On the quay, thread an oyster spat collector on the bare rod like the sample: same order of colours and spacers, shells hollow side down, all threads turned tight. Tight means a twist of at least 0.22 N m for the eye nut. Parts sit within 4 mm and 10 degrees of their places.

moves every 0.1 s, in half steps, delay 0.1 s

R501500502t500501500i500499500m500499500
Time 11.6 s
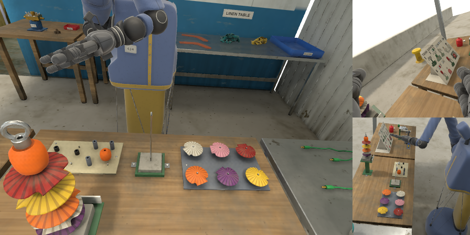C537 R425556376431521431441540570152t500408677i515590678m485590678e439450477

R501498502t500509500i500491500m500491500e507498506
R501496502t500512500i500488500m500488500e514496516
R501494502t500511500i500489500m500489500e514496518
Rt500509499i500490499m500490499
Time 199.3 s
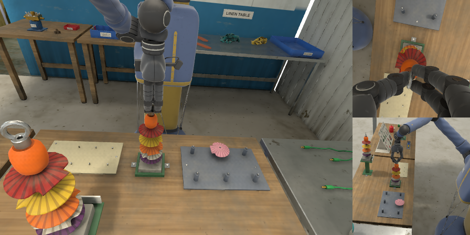C537 R489589381500600500516500401000t500489676i515510678m485508678e412493459

R504502501500496500500t500504498i500495498m500496498e508486510
R504502501500488500500t500499500i500501500m500501500e513480514
R501502502498476499500t500498500i500502500m500502500
R499500504498462499500t500497500i500503500m500504500e503486511
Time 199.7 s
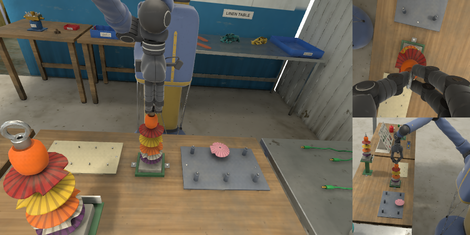C537 R490589381500600501520501402000t500489676i515510678m485508678e414490461

R499500502500450500500t500495500i500503499m500505500
R501502502500436500500t500489501i500509500m500512500e513482514
R501502502500424500500t500478500i500519499m500518500e508486510
R501500504500412500500t500477500i500515500m500516500
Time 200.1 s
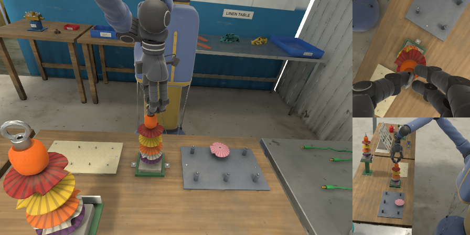C537 R490589381500600500554500416008t500484676i515515678m485514678e415487464

R501500504500404500500t500485500
R503498505498400499500t500498501e519474521
R501498502498402499500t500504501
R501500502500400500500t500505500e525472523
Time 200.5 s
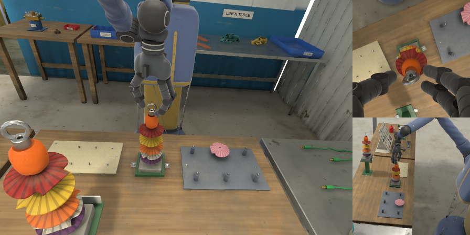C537 R489589381500600500595500470043t500464676i515530678m485529678e418482467

R499500502500400500500
R501500504500402500500e528470526
R499500504500402500500t500501500
R501500502500400500500
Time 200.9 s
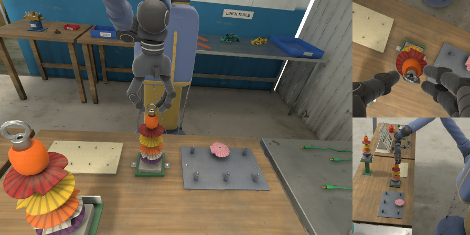C537 R489590381500600500590500543039t500468676i515530678m485529678e423476473

R500500500498400499500e531476525
R499500502498404499500
R499498502500406500500
R499500502500412500500e513494507
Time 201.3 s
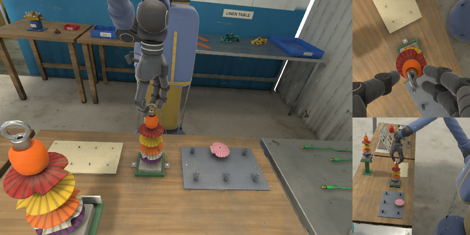C537 R489589381500600500538500592038t500469677i515530678m485529678e430470479

R502500501500424500500e499502498
R502500501500452500500
hold
hold
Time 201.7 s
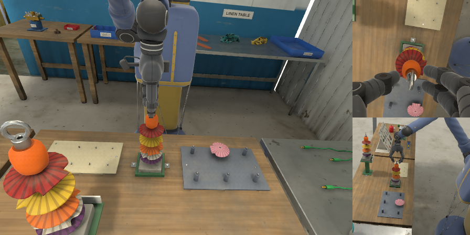C537 R489589381500600500485499599038t500469677i515530678m485529678e432469480

R501500502
Rt500503500i500498500m500496500
Rt500505500i500496500m500495500
R501500504498502499500m500495500e484510490
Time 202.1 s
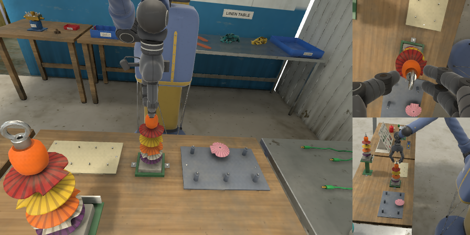C537 R489589381500600500484500599038t500469677i515530678m485529678e432469480

R501500504498508499500t500505500i500496500m500495500e477514486
R501500504500512500500t500505500i500496500m500495500e481514485
R503500503500514500500t500505500i500496500m500495500
R503502503500514500500t500505500i500496500m500495500e483514485
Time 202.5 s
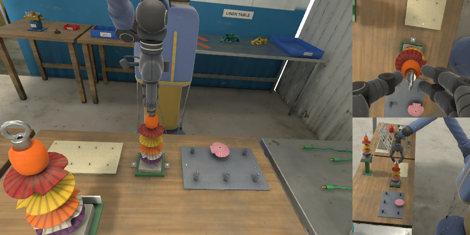C537 R489589381500600500489500599026t500476676i515525678m485523678e428471478

R501502502500510500500t500505500i500496500m500495500
R501500502t500505500i500496500m500495500
Rt500505500i500496500m500494500
Rt500505500i500496500m500494500
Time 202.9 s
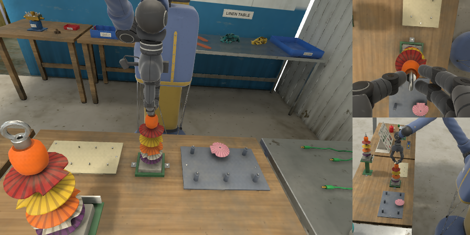C537 R488590381500600500496500600015t500482676i515520678m485517678e426473476

Rt500505500i500496500m500494499
R501500502500502500500t500505500i500496500m500494499
R503500503500514500500t500505500i500496500m500499499
R503502503500532500500t500501500i500496501
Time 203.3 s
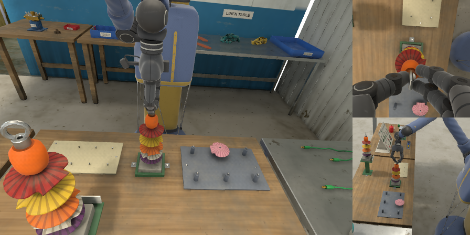C537 R489589382500600500497500600005t500487677i515516678m485512678e426473476

R503502503500554500500i500496501
R503502503500572500500i500495500
R503502503500586500500i500494500m500499500e479526476
R504502501500596500500t500505498i500497498m500496498
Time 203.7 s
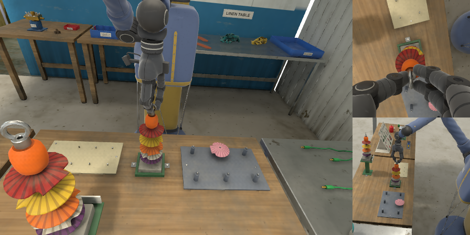C537 R489589382501600500533500594003t500487677i515511679m485514678e422476473

R504502501500602500500t500510496i500495497m500492497
R504502501502602501500t500515494i500492496m500487495e483532471
R504502501502602501500t500513494i500491496
R504502501500602500500t500510495e486530476
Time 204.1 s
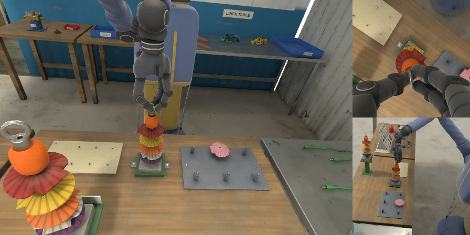C537 R489589382500600500588500547000t500491676i515510678m485513678e417482467

R504502501500602500500i500490495
R504502499500602500500
R504502499500602500500i500490496e488532476
R504502499501602498500
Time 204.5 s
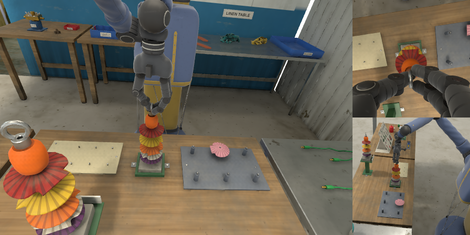C537 R490589381500600500596500474000t500490675i515509677m485512678e413489462

R504502499501602498500e489528481
R502502499500602500500
R502502501500594500500e506496502
R502502501500578500500e517466523
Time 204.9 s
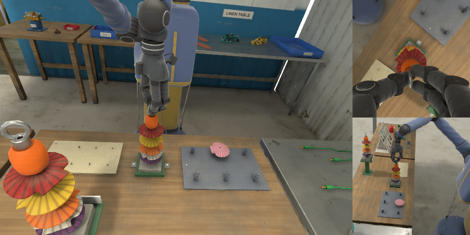C537 R490589381500600500551500414000t500490676i515509677m485512678e411495458

R503502503498548499500e515470520
R502502501498518499500
hold
hold
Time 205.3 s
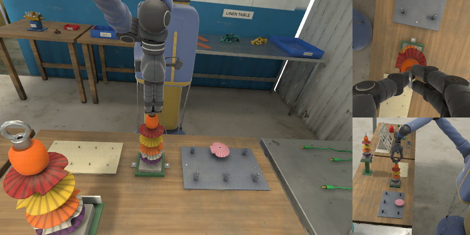C537 R490589381500600500516500401000t500490675i515509677m485511678e413490462

hold
R501500502500500500500
hold
hold
hold
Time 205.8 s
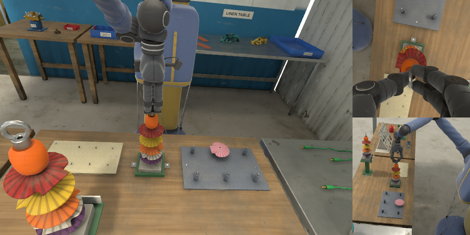C537 R489589381500600500515500401000t500490675i515509677m485511678e413490462

Rt500510496i500492496m500491496
R504502501498496499500t500505498i500497498m500496498
R504502501498486499500t500499500i500501500m500501500
R504502501500476500500t500498500i500502500m500502500
R503502503499462502500t500497500i500503500m500503500
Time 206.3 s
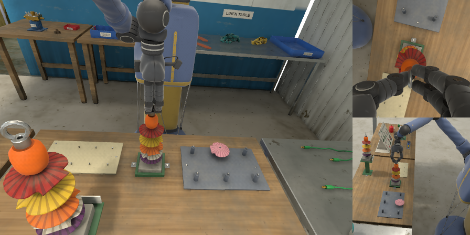C537 R489589381501600500522500402000t500489676i515510678m485512678e413489462

R503502503499450502500t500496500i500504500m500505500e512484511
R501502502498436499500t500489500i500510500m500510500
R501502504500424500500t500479501i500517501m500516501e514478518
R501502504500412500500t500478500
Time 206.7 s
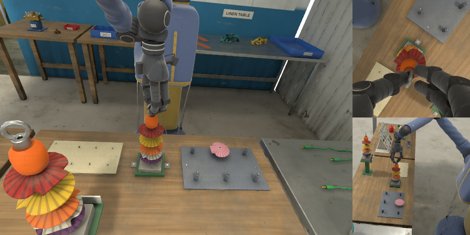C537 R490590381501600500559500419014t500481676i515516677m485518678e415486464

R505498505500404500500t500488500m500508500e523472523
R501498504498400499500t500499500m500503500
R501498504498400499500e525470525
R501500504500400500500
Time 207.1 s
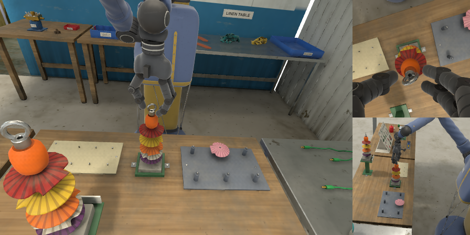C537 R490590381501600500598499478040t500467676i515529679m485529678e419480469

R501500504499398502500
R499500502498400499500e530472526
R501500502498402499500
R499500504500400500500
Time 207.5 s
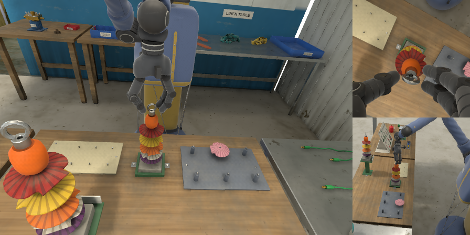C537 R489590381500600500586500551038t500468676i515529679m485529678e425474475

R501500504500400500500
R499500502498404499500
R499498502498406499500e509492506
R501498502500412500500e499502498
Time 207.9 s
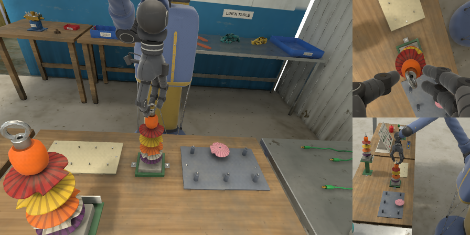C537 R489590381500600500530500595038t500468676i515529679m485529678e431469480

R499502502500424500500e497504495
R501502502500454500500
R503498503498482499500
hold
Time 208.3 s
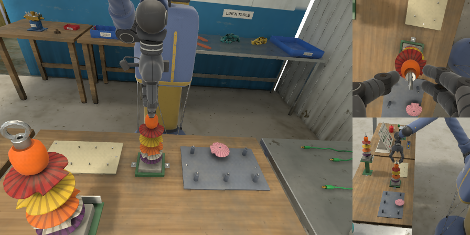C537 R489590381501600500484500599038t500468676i515529679m485529678e431469480

R501500502
hold
hold
R501500502500502500500t500504501i500494500m500495500e496508491
Re491512487
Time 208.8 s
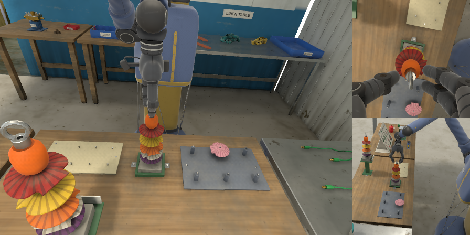C537 R489590381501600500484501599038t500469676i515529679m485529678e431469480

R501500502500496500500t500505501i500494500m500494500e493510488
R501500502499490502500t500506500i500494500m500494500e495510488
R500500500499486502500t500506500i500494500m500495500
R502498501502486501500t500507500i500494500m500494500e500506492
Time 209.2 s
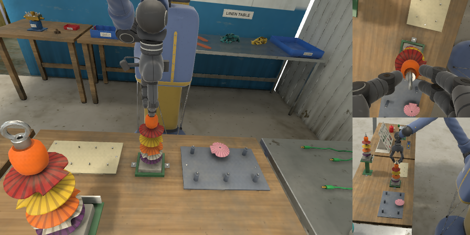C537 R489590381500600500480500598025t500475677i515522679m485522678e429470479

Rt500506500i500494500m500494500
R501500502500498500500t500506500i500494500m500494500
Rt500506500i500494500m500494500
Rt500506500i500494500m500494500
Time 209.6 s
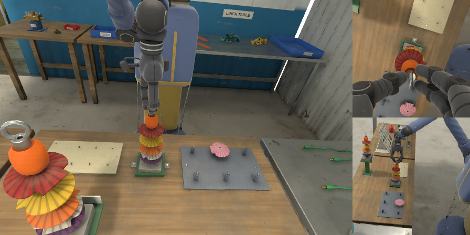C537 R489590381500600500475500597010t500482677i515515679m485516678e429471478

Rt500506500i500494500m500494500
R501502502499502502500t500507499i500494499m500494499
R501502502499516502500t500503499i500497499m500497499e482520481
R503502503500534500500t500508496i500494497m500494497
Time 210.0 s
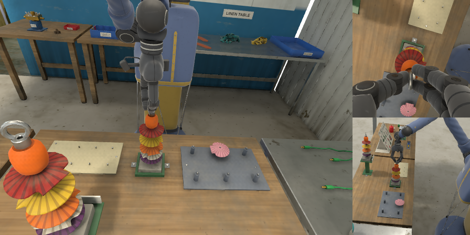C537 R489589381500600500475500597001t500487678i515510679m485512679e429471478

R501502502500556500500t500512494i500491495m500490495
R505502503500574500500t500513494i500489495m500488495
R505502503500590500500i500488495m500488495
R504500501500600500500
